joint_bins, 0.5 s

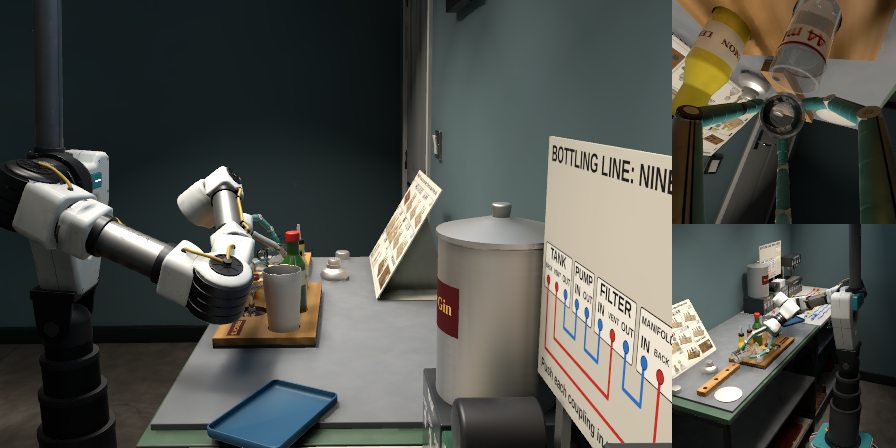R joints 70 15 -72 126 -145 74 143, 431 258 105, 48 68 -56, -78 62 9, 51, tips 0 -34 198, 28 14 198, -28 14 198. Torso joints 289. Base. Camera 615 -1276 481, -2 98 -19, 100 2 -2

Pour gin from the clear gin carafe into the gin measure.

128 128 128 128 128 128 128 53 128 128 128 128 128 128 128 128 128 128 128 128 128
